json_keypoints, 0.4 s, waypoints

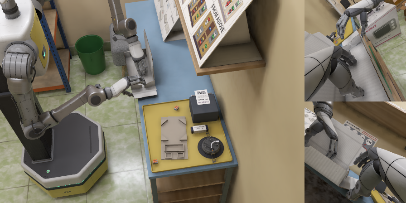R 543 -135 840, 74 18 -64, 63 15 76, 82, tips 10 0 134, 25 98 136, 6 98 135, -11 99 131. L 569 29 817, 11 0 -99, -19 98 -2, 79, tips 11 -3 134, 25 -99 135, 6 -99 135, -11 -99 131. Base. Camera 526 -1346 2170, 5 64 -77, 99 -14 -6
{"right": {"points": [454.1, -155.7, 916.9, 511.5, -142.1, 800.7, 575.4, -127.2, 878.6], "thumb": [10.3, 0.2, 133.9], "index": [25.1, 98.5, 135.5], "middle": [6.3, 98.2, 135.2], "ring": [-11.5, 99.3, 131.2]}, "left": {"points": [555.8, 28.9, 936.4, 559.3, 77.8, 816.2, 578.5, -19.5, 818.1], "thumb": [10.8, -3.3, 134.0], "index": [24.9, -98.8, 135.2], "middle": [6.5, -98.6, 135.5], "ring": [-11.4, -98.7, 131.2]}, "base": [0.0, 0.0, 0.000]}

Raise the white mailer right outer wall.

{"right": {"points": [472.4, -162.5, 941.6, 520.1, -138.7, 823.6, 580.4, -109.1, 894.2], "thumb": [11.2, 4.5, 133.7], "index": [25.3, 99.1, 135.5], "middle": [6.3, 99.2, 135.4], "ring": [-11.5, 99.5, 131.3]}, "left": {"points": [555.2, 30.9, 929.4, 560.0, 70.9, 808.8, 576.3, -11.7, 811.5], "thumb": [11.7, -6.3, 134.0], "index": [24.9, -96.2, 135.4], "middle": [6.4, -98.0, 135.5], "ring": [-11.4, -98.9, 131.2]}}
